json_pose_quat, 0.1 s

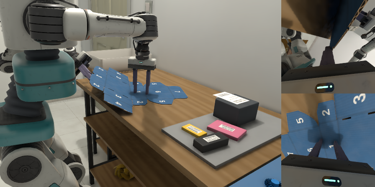R 482 85 795, 0 0 -100, -75 66 0, 50. L 249 156 866, 17 -94 -31, 69 -11 71, 0. Base. Camera -17 -884 1189, 43 83 -35, 89 -45 3
{"right": {"position": [0.482, 0.085, 0.795], "rotation": [0.000, 0.413, -0.911, -0.001], "gripper": 0.050}, "left": {"position": [0.249, 0.156, 0.866], "rotation": [0.566, 0.727, 0.353, -0.160], "gripper": 0.000}, "base": [0.000, 0.000, 0.000]}

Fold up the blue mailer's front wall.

{"right": {"position": [0.468, 0.087, 0.821], "rotation": [0.002, 0.303, -0.953, 0.001]}, "left": {"position": [0.231, 0.163, 0.816], "rotation": [0.552, 0.735, 0.368, -0.139]}}
